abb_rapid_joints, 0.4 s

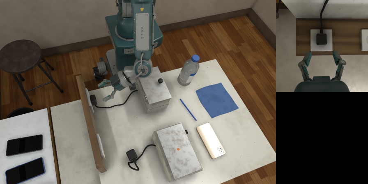R joints 11 23 120 -79 57 134, 441 -253 135, 3 -85 -53, 100 5 -3, 56. Base. Camera 820 -277 838, -43 21 -88, 32 94 7
MoveAbsJ [11.4,23.4,120.0,-79.0,57.3,134.2], vmax, fine, tool0;
g_MoveTo 55.8;
Set_base [0.0,0.0,0.0];

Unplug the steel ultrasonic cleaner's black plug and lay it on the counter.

MoveAbsJ [10.9,26.1,119.4,-79.8,59.5,139.7], vmax, fine, tool0;
Set_base [0.1,-0.1,0.0];
